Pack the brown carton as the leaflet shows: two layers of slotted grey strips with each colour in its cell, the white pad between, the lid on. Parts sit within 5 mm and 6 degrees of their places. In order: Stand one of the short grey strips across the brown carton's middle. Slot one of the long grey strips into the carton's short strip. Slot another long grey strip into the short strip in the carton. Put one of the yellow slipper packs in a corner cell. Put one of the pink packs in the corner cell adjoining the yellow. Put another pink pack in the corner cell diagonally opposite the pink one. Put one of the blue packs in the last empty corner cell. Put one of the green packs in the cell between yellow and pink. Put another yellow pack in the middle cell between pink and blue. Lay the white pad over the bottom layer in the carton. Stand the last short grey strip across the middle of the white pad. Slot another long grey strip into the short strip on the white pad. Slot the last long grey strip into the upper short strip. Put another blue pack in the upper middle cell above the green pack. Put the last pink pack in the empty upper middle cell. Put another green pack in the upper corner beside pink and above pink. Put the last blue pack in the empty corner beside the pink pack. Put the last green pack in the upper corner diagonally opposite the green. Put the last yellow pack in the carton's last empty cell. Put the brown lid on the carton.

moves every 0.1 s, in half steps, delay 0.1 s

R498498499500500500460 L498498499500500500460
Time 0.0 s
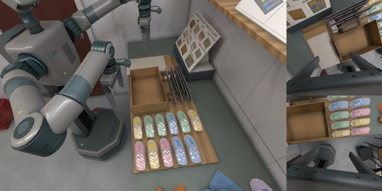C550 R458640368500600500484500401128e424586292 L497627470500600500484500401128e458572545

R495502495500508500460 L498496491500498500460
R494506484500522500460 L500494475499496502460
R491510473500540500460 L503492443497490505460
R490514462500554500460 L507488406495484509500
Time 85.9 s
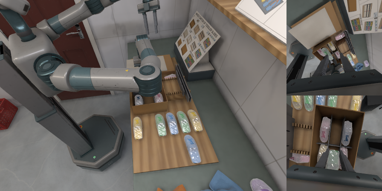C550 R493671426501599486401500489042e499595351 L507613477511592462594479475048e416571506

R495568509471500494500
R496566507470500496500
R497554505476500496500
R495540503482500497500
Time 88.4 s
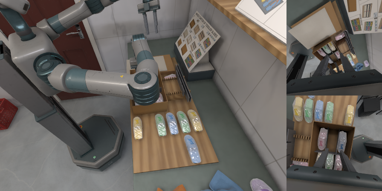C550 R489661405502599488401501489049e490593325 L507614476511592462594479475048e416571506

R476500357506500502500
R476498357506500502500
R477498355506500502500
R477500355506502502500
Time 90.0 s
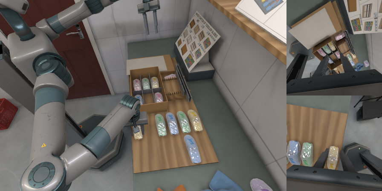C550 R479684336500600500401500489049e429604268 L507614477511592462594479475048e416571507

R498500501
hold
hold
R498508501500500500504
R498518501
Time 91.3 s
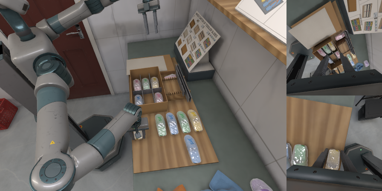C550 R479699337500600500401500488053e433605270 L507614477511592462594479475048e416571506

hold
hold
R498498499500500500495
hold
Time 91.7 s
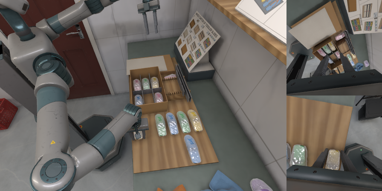C550 R479699336500600500401500488048e433605270 L507614477511592462594479475048e416571506

R498498501500500500495
hold
R496498501500500500495
hold
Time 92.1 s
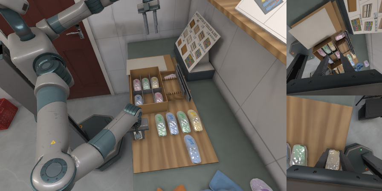C550 R479699337500600500401500488043e433605270 L507614477511592462594479475048e416571506

R496498499500500500495
hold
R498498499500500500505
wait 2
R498484501
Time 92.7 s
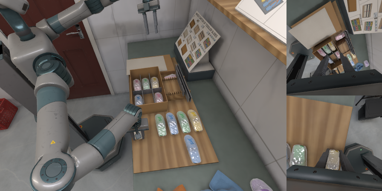C550 R479699336500600500401500488042e433605270 L507614477511592462594479475048e416571506

R498464501
R498432501
R498402501e481504493
R498376501e483502493
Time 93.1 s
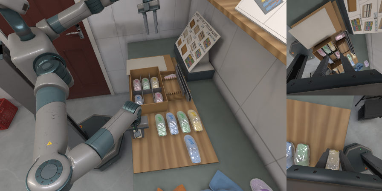C550 R479689336500600500401500488042e430604269 L507614477511592462594479475048e416571506

R500362506498500499500e497504497
R507360527e536496514
R517370552496500499500e578490533
R530402587496500501500
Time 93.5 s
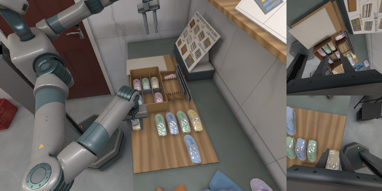C550 R481666340501600500401501489042e433604270 L506614477511592462594479475048e416571506

R542436615494500500500
R547468633494500500500
R549486640494500498500
R548496637496500499500
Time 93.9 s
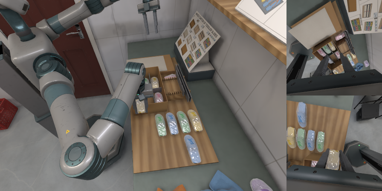C550 R488658358500600496401500489042e453600280 L507614477511592462595479475048e416571506

R546502630496500499500
R536520605e588484598
R525538577499500498500
R512544540
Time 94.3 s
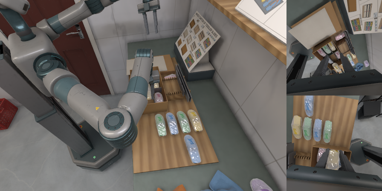C550 R497661381500600493401499489042e477596303 L507614477511592462594479475048e416571506

R504536518
R499520504
hold
R496500499
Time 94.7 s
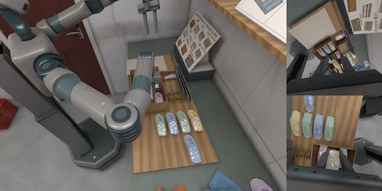C550 R498666383501600493401500489042e479597305 L507614477511592462594479475048e416571507

hold
hold
R498514501492500498500
R497530503486500498500
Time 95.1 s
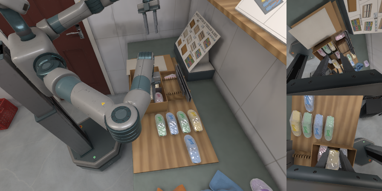C550 R497667383501600492401500489042e479597305 L507614477511592462594479475048e416571507

R496550507478500498500
R495560509472500497500
R495566509470500496500
R496566507471500494500
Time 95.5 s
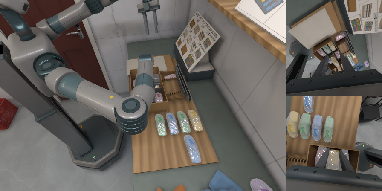C550 R497677384502597477401500489042e486599316 L507614477511592462595479475048e416571507

R497554505476500496500
R495540505482498497500e526512557
R495522503490498497500
hold
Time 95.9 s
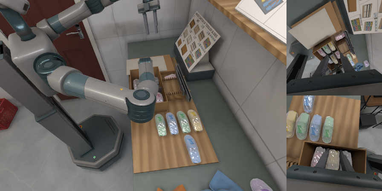C550 R497686385504594465401500488042e491602326 L507614477511592462594479475048e416571507

hold
hold
hold
R499496502500500500510
R498496501500500500507
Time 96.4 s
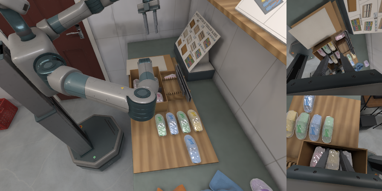C550 R497686385505593465401500488043e491602326 L507614477511592462594479475048e416571506

hold
hold
R498496499
R498484501504502501500
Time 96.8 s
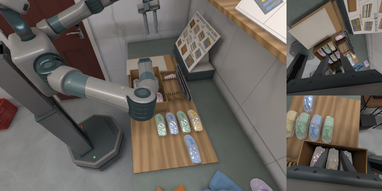C550 R497686385504593465401500488049e491602326 L507614477511592462594479475048e416571506

R497466503508502500500
R496436507518500503500
R495414509526500503500
R495404509534500505500
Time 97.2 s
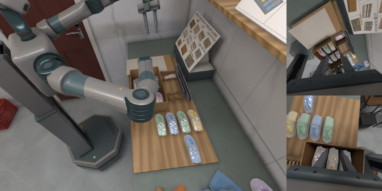C550 R497679386503596471401500489049e488599320 L507614477511592462594479475048e416571506

R495410511540500505500
R497430510538500504500
R497452510532500504500
R498474506520500503500
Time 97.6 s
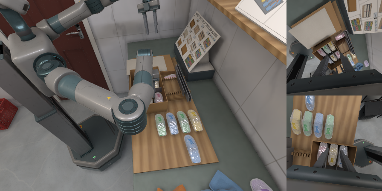C550 R497665387501600494401501489049e480596307 L507614477511592462594479475048e416571506

hold
hold
hold
hold
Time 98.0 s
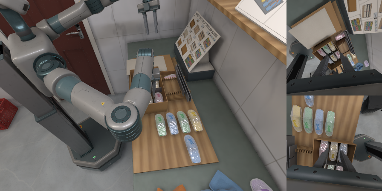C550 R497663388500600500401500489049e479597305 L507614477511592462594479475048e416571506

hold
hold
R496498499
R496500499
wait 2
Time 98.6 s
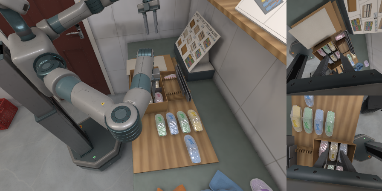C550 R497663388500600500401500489049e479597305 L507614477511592462594479475048e416571506

hold
B499500499
B495503489
B488507472
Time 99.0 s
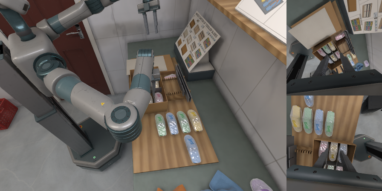C550 R496663386500600500401500490049e477597303 L507614475510592462594479474048e416571506

B480511456
B476512449
B478512451
B484509463
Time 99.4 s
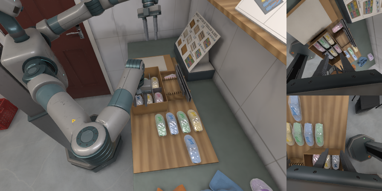C550 R480662363500600500400500504049e451597284 L503613449505592461590479461048e419571494

B492504481
R506502510
hold
hold
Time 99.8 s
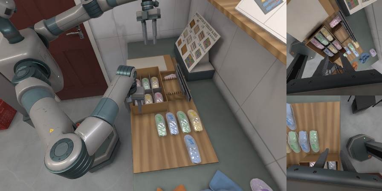C550 R478663360500600500400500507049e445597281 L504614445503592461589479458048e420571490

hold
hold
hold
hold
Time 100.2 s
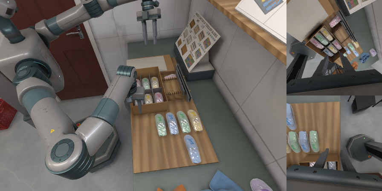C550 R477663359500600500400500507049e445597281 L503613444504592461588479458048e420571490

hold
hold
hold
hold
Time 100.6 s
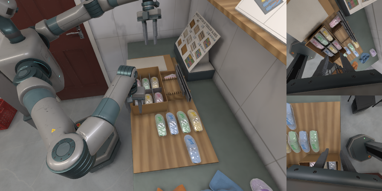C550 R478663359500600500400500507049e445597281 L504614445503592461588479458048e420571490

hold
R488496515500506506477
R472494534502514517500
R448488569503526534500
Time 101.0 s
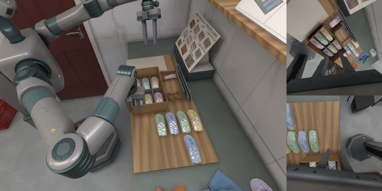C550 R476663361496600500401496510026e447596282 L504614445504592461588479458048e420571490

R428482599508536548500
R413476624514544557500
R406474634518550563500e547508558
R404472640524552564500e535514547
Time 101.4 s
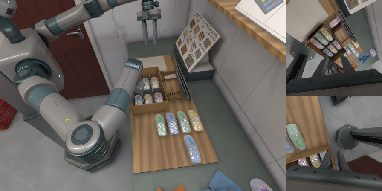C550 R463660381467594511412465532026e456597293 L504614445503592461588479458048e420571490

R406468642529552562500e523520531
R409466645534552559500e512530516
R411466646539552556500
R417466646544552553500
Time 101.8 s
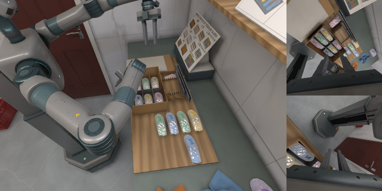C550 R447654406444572541444431545026e460601297 L504614445504592461588479458048e420571490

R422468643549552550500
R434476638551556543500
R446490624551558534500
R465506598545556525500
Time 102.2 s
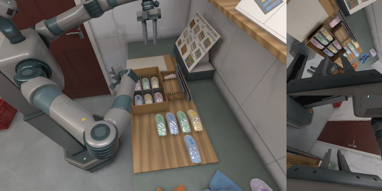C550 R435651430447540575479408534026e458612296 L504614445504592461588479458048e420571490

R482518576540552515500e479574492
R492526560535548509500e477582500
R497532549530546504500e471594500
R501536542525542500500e460614502
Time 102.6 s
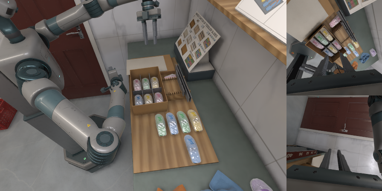C550 R433654441466520592493402519026e456621296 L504614445504592461588479458048e420571490

R503536536521540499500
R503536534521540499500
R506546545523550498500
R512558563524564496500
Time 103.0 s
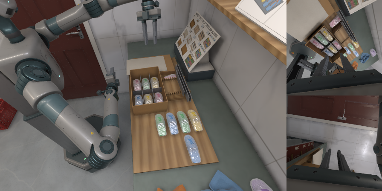C550 R434662449493505600497400505026e446647298 L504614445504592461588479458048e420571490

R516566579520574495500
R517566590514576495500
R516566593506576500500
R515564597501574502500
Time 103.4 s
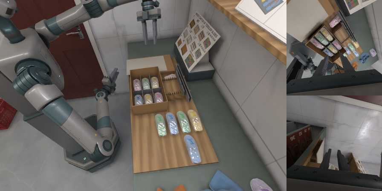C550 R438674464536495593495400497026e431679318 L504614445504592461588479458048e420571490

R515564599498572506500
R515562599497572505500e365610702
R512560592497570505500e365580700
R510554586497564505500
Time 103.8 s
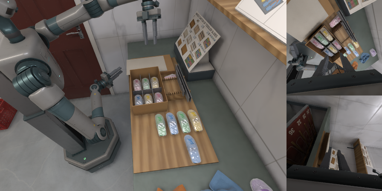C550 R441685481571497570497400499026e408700351 L503614445503592461588479458048e420571490

R507542568498552506500
R503528549499538504500
R499516527499522502500
hold
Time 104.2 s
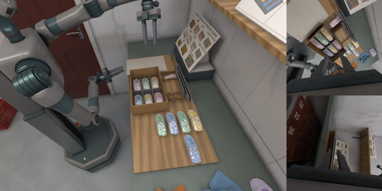C550 R442691490586500550500400500026e395703371 L503614445504592461588479458048e420571490

hold
hold
hold
hold
hold
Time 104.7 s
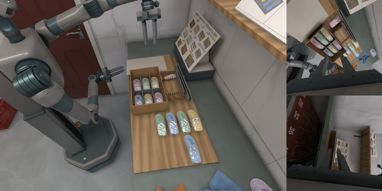C550 R442692491588500548500400500026e392703375 L503614445504592461588479458048e420571490

hold
R500496500
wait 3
R507498504
R518498509
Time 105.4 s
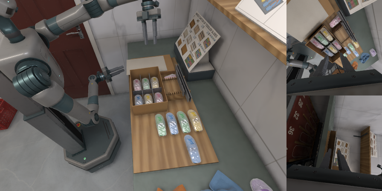C550 R443691491587500548500400500026e393703375 L503614445504592461588479458048e420571490

R529498516
R534500520
R538500521
R538498521
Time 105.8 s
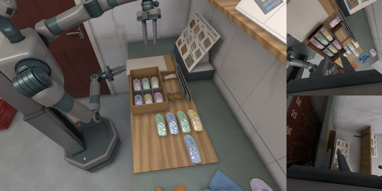C550 R448692494587500548500400500026e396702378 L503614445504592461588479458048e420571490

R531498517
R522498512
R511498507
hold
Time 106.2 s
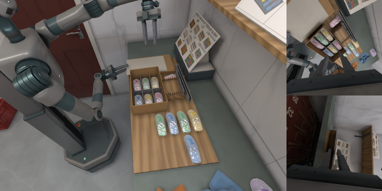C550 R453691497587500548500400500026e399701380 L503614445504592461588479458048e420571490

R500498500
hold
hold
R498498499500500500474
hold
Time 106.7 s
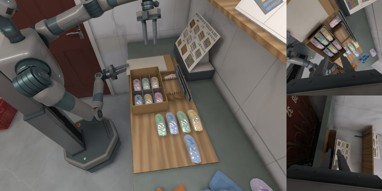C550 R454691497587500548500400500021e399701380 L503614445504592461588479458048e420571490

hold
hold
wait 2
R498492499
R498480501
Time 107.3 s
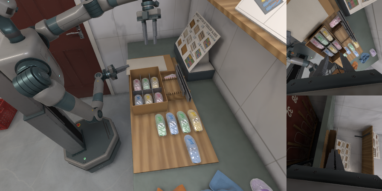C550 R454691497587500548500400500003e399701380 L503614445504592461588479458048e420571490

R499458504e511494513
R498436508e515492521
R498410508e516490527
R497390503e515488535
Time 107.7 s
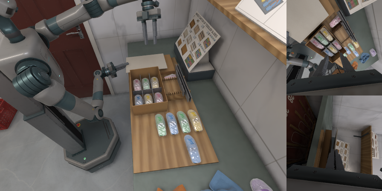C550 R454682498587501549501400500003e400700383 L503614445504592461588479458048e420571490

R498372499e518484540
R499366498e521482545
R507372483501494498500e537482524
R517388461498484499500e560484483
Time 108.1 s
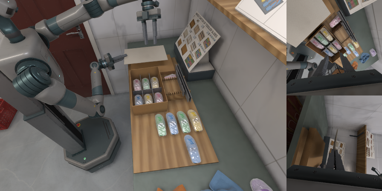C550 R454660498587501549501400500003e404697389 L503614445504592461588479458048e420571490

R529416431498472499500e590486421
R538450407498462499500e613480358
R543476394499456498500e618470314
R542492391499456498500e606458292
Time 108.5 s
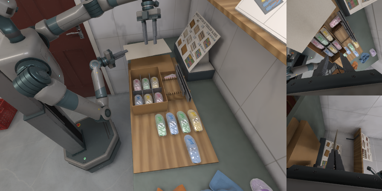C550 R460649484575502566501400502003e421694369 L503614445504592461588479458048e420571490

R539496394497456497500e596436288
R536496398496458499500e588410288
R535496400496458499500
R535498400498458499500
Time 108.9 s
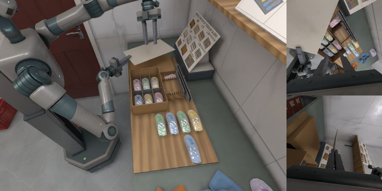C550 R467649465555504584500400505003e437680332 L504614445504592461588479458048e420571490

R538500398496456499500
R539500393496456499500
R541500387496454499500
R542498383497454497500
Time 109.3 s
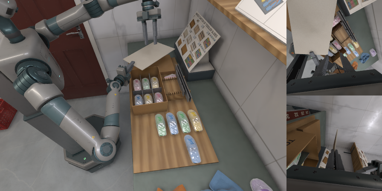C550 R474649447530505595498400506003e443652299 L504614445504592461588479458048e420571490

R543498379497452497500
R543498377497454497500e509342430
R544500375497454497500e503386457
R542504375495452497500
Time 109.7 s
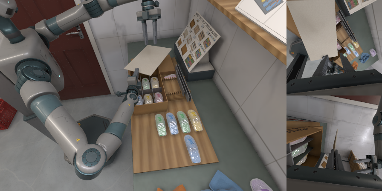C550 R481649425502506600494400506003e444624283 L504614445504592461588479458048e420571490

R540506374495452497500
R540506374495452497500
R540506374495452497500
R539510378495452497500
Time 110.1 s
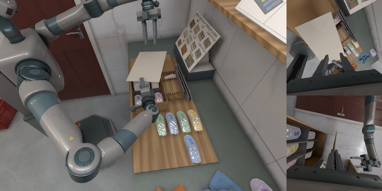C550 R488649405477508597491401506003e444618282 L504614445504592461588479458048e420571490

R538516384497454497500
R529532408499464498500
R521550437499474498500
R509556467499484498500e531528548
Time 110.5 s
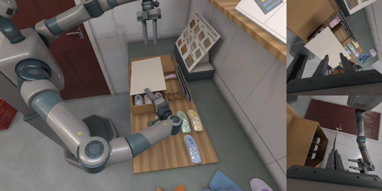C550 R494652386454510588488401504003e450621289 L504614445504592461588479458048e420571490

R501548488
R498532499
hold
hold
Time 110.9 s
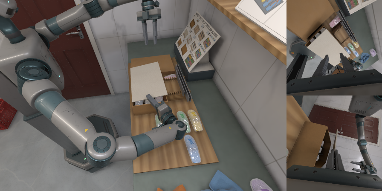C550 R495659383450510586487401504003e454624294 L504614445504592461588479458048e420571491

hold
hold
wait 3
R495498503
hold
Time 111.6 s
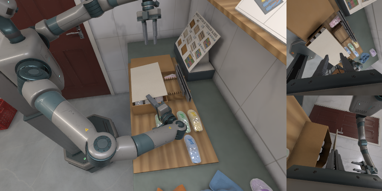C550 R495660383450511586487401505003e454624295 L504614445504592461588479458048e420571490

hold
hold
R498500501498500493500
R497504503498498485500
R497506505495498482500
